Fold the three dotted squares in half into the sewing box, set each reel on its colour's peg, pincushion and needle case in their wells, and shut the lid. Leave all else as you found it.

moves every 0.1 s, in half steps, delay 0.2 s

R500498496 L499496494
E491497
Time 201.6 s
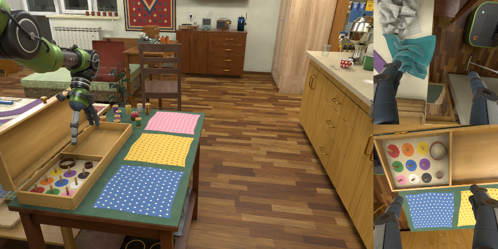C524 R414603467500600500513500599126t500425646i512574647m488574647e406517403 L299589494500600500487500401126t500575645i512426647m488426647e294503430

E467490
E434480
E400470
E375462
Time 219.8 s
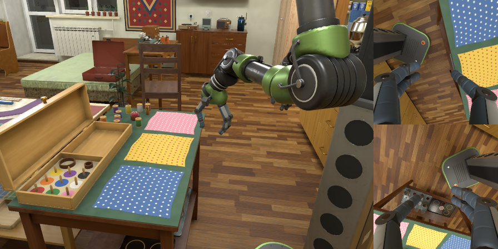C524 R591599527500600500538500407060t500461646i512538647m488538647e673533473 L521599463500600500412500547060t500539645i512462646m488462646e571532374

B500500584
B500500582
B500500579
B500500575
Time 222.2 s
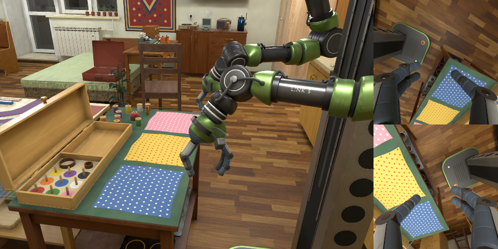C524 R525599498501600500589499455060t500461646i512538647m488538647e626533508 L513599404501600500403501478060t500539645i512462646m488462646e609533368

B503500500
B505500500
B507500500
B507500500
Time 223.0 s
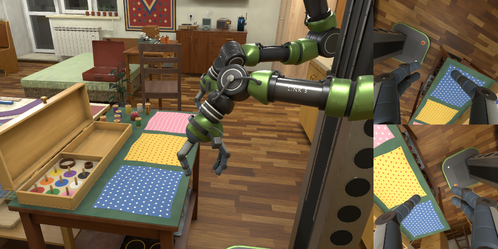C524 R523599498500600500589500455060t500461646i512538647m488538647e622533509 L511599404500600500403500478060t500539645i512462646m488462646e605533369

R498500500 B509500500
B511500500
B511500500
B511500500
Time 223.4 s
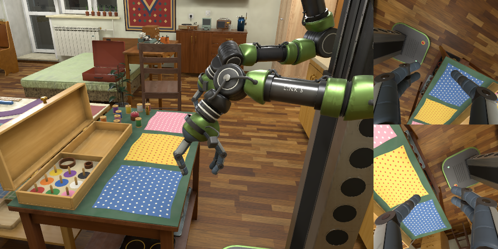C524 R521599498500600500589500455060t500461646i512538647m488538647e619533509 L509598404500600500403500478060t500539645i512462646m488462646e602532369

B511500500
B511500500
B511500499
B511500499
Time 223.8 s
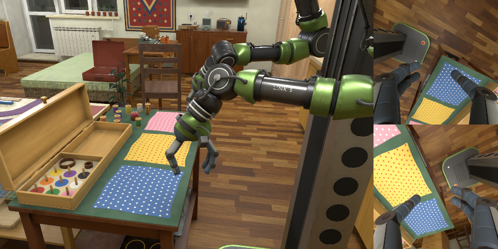C524 R515599499500600500589500455060t500461646i512538647m488538647e614533510 L504599405500600500403500478060t500539645i512462646m488462646e596532370

B512500500
B511500501
B511500500
B510500500
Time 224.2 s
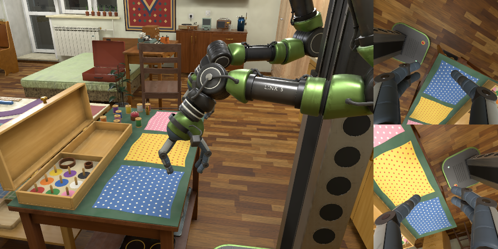C524 R511599500500600500589500454060t500461646i512538647m488538647e609533511 L499599406500600500403500478060t500539645i512462646m488462646e592532370

B510500500
B509500500
B509500500
B508500500
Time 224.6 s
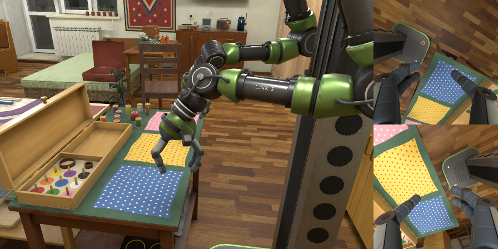C524 R506599500500600500589500454060t500461646i512538647m488538647e605533511 L495599406500600500403500478060t500539645i512462646m488462646e588532371

B507500500
B506500500
B506500500
B505500500
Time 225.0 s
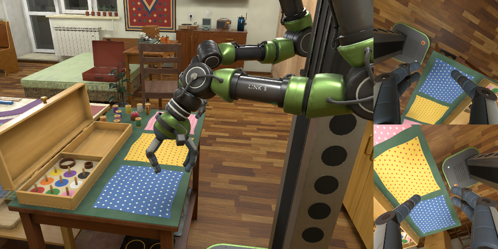C524 R503599501500600500589500454060t500461646i512538647m488538647e602533512 L492599406500600500403500478060t500539645i512462646m488462646e585532371

B504500500
hold
B502500500
hold
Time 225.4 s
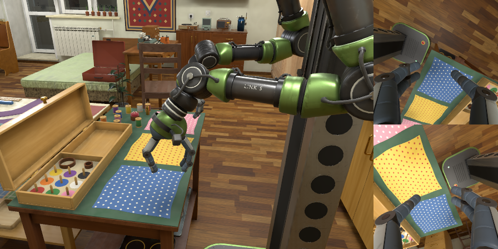C524 R501599501500600500589500454060t500461646i512538647m488538647e600533512 L490599407500600500403500478060t500539645i512462646m488462646e583532371

hold
hold
hold
hold
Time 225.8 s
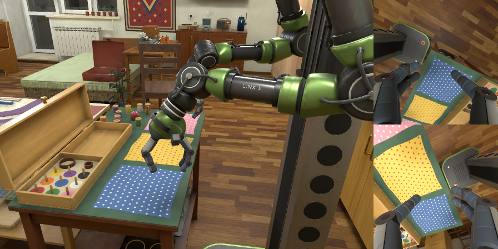C524 R501599501500600500589500454060t500461646i512538647m488538647e600533512 L489599407500600500403500478060t500539645i512462646m488462646e583532371

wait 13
R500502500 L500502500
R500512500e500512500 L500512500e500512500
R500530500e500530500 L500530500e500530500
R500548500e500546500 L500548500e500546500
R500562500e500554500 L500562500e500554500
R500562500e500554500 L500562500e500554500
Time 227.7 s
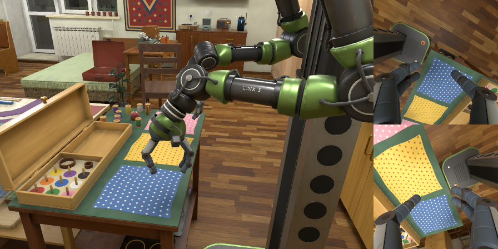C524 R501601501500600500589500454060t500461646i512538647m488538647e600534512 L489601407500600500403500478060t500539645i512462646m488462646e583534371

R500560500e500554500 L500560500e500554500
R500554500e500554500 L500552500e500554500
R500554500e500554500 L500554500e500554500
R500550500e500554500 L500550500e500554500
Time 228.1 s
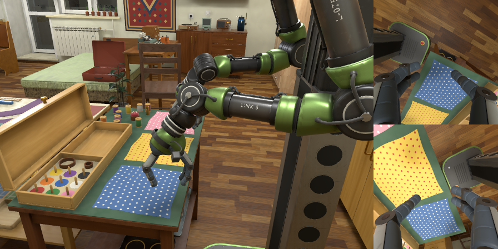C524 R501611501500600500589500455060t500461646i512538647m488538647e600543512 L489611407500600500403500478060t500539645i512462646m488462646e582543372

R500542500e502552500 L500542500e502552500
R500526500e502538500 L500526500e502540500
hold
hold
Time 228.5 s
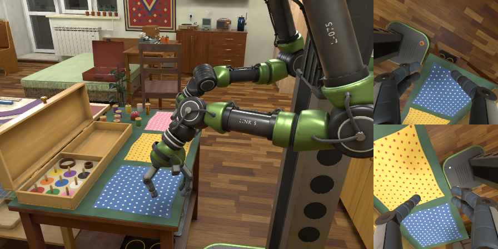C524 R501620501500600500589500454060t500461646i512538647m488538647e600554512 L489620407500600500403500478060t500539645i512462646m488462646e583554371

hold
R486504488500496500500i500499500m500499500 L487506508500504500500
R471510475500492500500t500501500 L472510518500510500500t500499500i500501500m500501500
R451514462500488500500t500505499i500497500m500497500 L453514530500518500500t500495500i500504500m500504500
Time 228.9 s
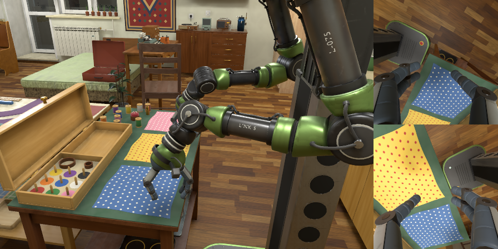C524 R501621501500600500589500454060t500461646i512538647m488538647e600555512 L489621407500600500403500478060t500539645i512462646m488462646e583555371

R438518453500484500500t500502500i500498500m500498500 L442518535500522500500t500498500i500502500m500502500
R427520445500482500500t500507499i500495499m500495499 L433520541500524500500t500493499i500506499m500506499
R424522441500480500500t500501500i500499500m500499500 L429522543500526500500t500499500i500501500m500501500
R424524439500480500500i500499500m500499500 L429524545500526500500
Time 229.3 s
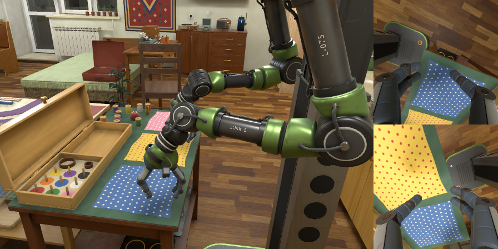C524 R494623496500600500592500460055t500464645i512536647m488536647e593559512 L483623411500600500401500486055t500536645i512464646m488464646e577558375

R428524442500482500500 L433524543500526500500i500500501m500500501
R435526450500484500500 L442526537500522502500
R446526456498486500500t500501500 L449524531500520502500t500499500
R457526465498488500500t500500501i500499500m500499500 L463526523500516502500t500500501
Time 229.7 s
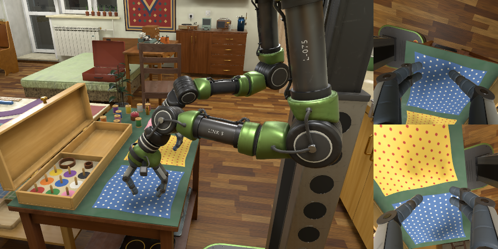C524 R480628485500600501596500472052t500465645i512535646m488535646e575564509 L470628419501600499400501503052t500535645i512466647m488466647e563564382

R466528472498490500500t500501500 L470528520502512500500t500499500
R473530479500492500500 L478532515502510500500
R477532481500494502500 L480532515502508500500
R480532484500494502500 L483532510500508502500
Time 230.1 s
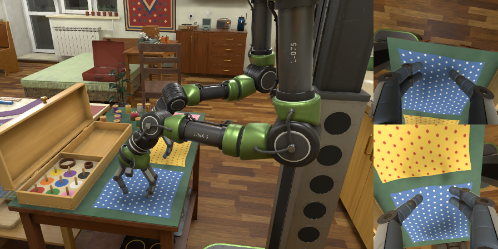C524 R472633479501600500598499478051t500466646i512534646m488534646e568566507 L463633423500600500401500512051t500534646i512466647m488466647e557565385

R484532486i500499500m500499500 L483530510500506502500i500501500m500501500
R486526488500496500500 L487528508
R489520489 L491522507500504500500
R495512495
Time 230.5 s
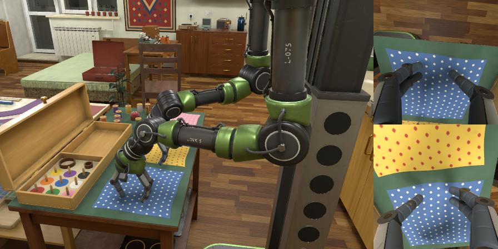C524 R469638476500600500598500482050t500466645i512534646m488534646e564566505 L460638425500600500401500516050t500534645i512467647m488467647e554566387

L498504502
hold
L502500500
hold
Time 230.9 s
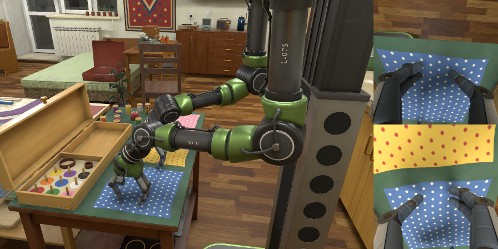C524 R467640475501600501598500482050t500466645i512533646m488533646e562566504 L458640426500600500402500517050t500534645i512467647m488467647e552566388

hold
hold
hold
L504498500
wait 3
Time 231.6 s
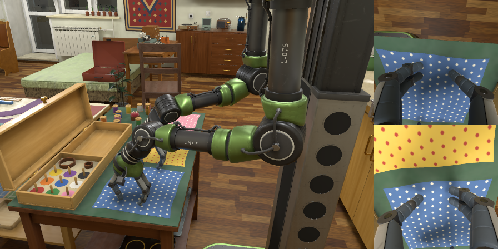C524 R467640475500600500598500482050t500466645i512533646m488533646e562566504 L459640426500600500402500517050t500534645i512467647m488467647e553566387

hold
R500504500 L502504500
R500508500 L502508500
R502514500 L502514500
R502518500 L502516500
R504520500 L502520500
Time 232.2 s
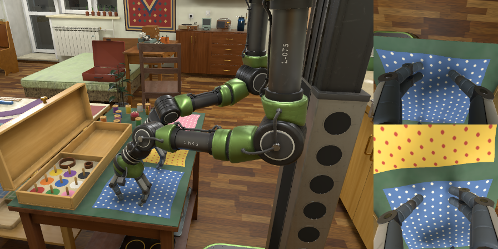C524 R467641475500600500598500482050t500466645i512533646m488533646e562566504 L459641426500600500402500518050t500534645i512467647m488467647e552566388

R502520500 L502520500
R502518500 L502518500
R502514500 L502512502
R502508500 L502508500
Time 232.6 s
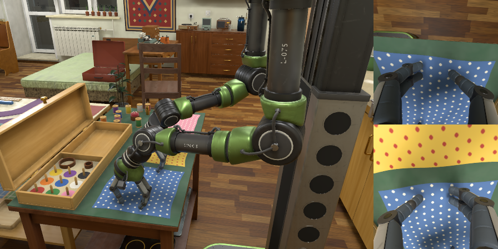C524 R467645475500600500598500482050t500466645i512533646m488533646e561566504 L459645426500600500402500518050t500534645i512467647m488467647e552566388

hold
hold
hold
Rt500508499i500494500m500494500 L500506500t500494499i500505499m500505499
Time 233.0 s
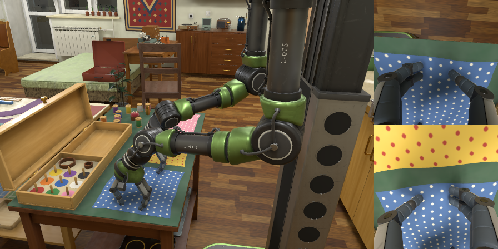C524 R467645475500600500598500482050t500466645i512533646m488533646e561566504 L459645426500600500402500518049t500534645i512467646m488467647e551566388

Rt500516496i500488498m500488498 Lt500487497i500509498m500510498
Rt500522494i500483497m500483497 Lt500484496i500513498m500513498
Rt500517495i500483497m500483497 Lt500490498i500511499m500511499
Rt500490504i500502502m500505502 Lt500495499i500509499m500509499
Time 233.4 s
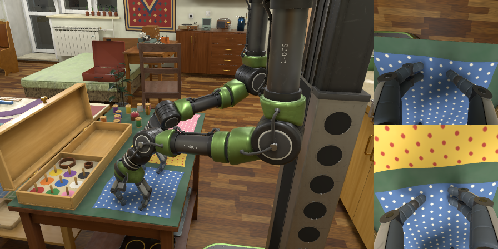C524 R468646475501600500598499482030t500480642i512528645m488525645e561566504 L459646425501600500402501518035t500523643i512471645m488472645e551566388

Rt500484505i500509503 Lt500500501i500507500m500504500
Ri500512503 Lt500502502i500506501m500500501
Rt500492501i500511502m500508501 Lt500503502i500505501
Rt500494501i500511502m500507501 Lt500503502i500504501m500499501
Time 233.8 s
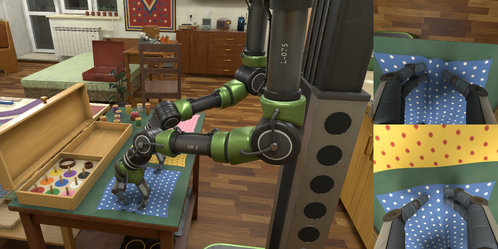C524 R467646475500600500598500482034t500474645i512525646m488525646e561566504 L459646426501600499402501517027t500520643i512473646m488479645e551566388

R500500500t500495501m500507501 L500500500500500500500i500505500
Rt500495501i500510502m500507501
Rt500499500i500510501 Lm500501500
Ri500509501 Lt500499500i500504500
